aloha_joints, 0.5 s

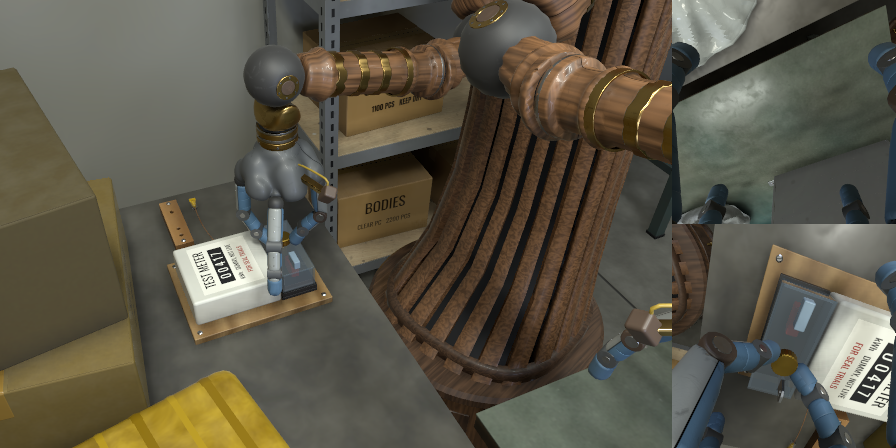R joints -74 35 80 99 -35 -103 35, 600 -68 80, 0 0 -100, 68 -74 0, 18, tips 0 -19 178, 115 0 177, 3 19 178, -116 0 177. L joints -11 61 72 91 -60 -106 19, 645 574 265, 0 0 -100, 0 -100 0, 195, tips 0 110 179, 110 0 179, 0 -110 179, -110 0 179. Torso joints 438. Camera 1132 573 793, -55 -54 -64, -71 71 1
[-0.195, 1.058, 1.264, 1.595, -1.041, -1.848, 0.328, 1.00, 0.000, 0.110, 0.179, 0.110, 0.000, 0.179, 0.000, -0.110, 0.179, -0.110, 0.000, 0.179, -1.291, 0.604, 1.390, 1.732, -0.608, -1.803, 0.605, 0.09, 0.000, -0.019, 0.178, 0.115, 0.000, 0.177, 0.003, 0.019, 0.178, -0.116, 0.000, 0.177, 0.438]

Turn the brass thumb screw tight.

[-0.195, 1.058, 1.264, 1.595, -1.041, -1.848, 0.328, 1.00, 0.000, 0.110, 0.179, 0.110, 0.000, 0.179, 0.000, -0.110, 0.179, -0.110, 0.000, 0.179, -1.297, 0.639, 1.426, 1.729, -0.647, -1.783, 0.767, 0.01, 0.003, 0.015, 0.154, 0.116, 0.000, 0.177, -0.009, -0.028, 0.138, -0.116, 0.000, 0.176, 0.438]
